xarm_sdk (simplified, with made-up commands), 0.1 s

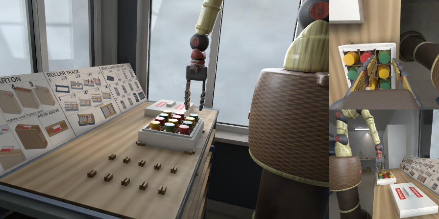R 450 -34 144, -1 0 -100, -99 -17 1, 47. Base. Camera 102 972 395, 43 -87 -26, -89 -46 6
arm.set_servo_cartesian([449.8, -34.0, 144.3, 179.6, -0.1, -80.2])
arm.set_gripper_position(304)
base.move(0.0, 0.0, 0.0)

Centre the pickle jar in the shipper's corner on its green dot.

arm.set_servo_cartesian([448.4, -34.2, 138.4, 179.6, -0.1, -80.2])
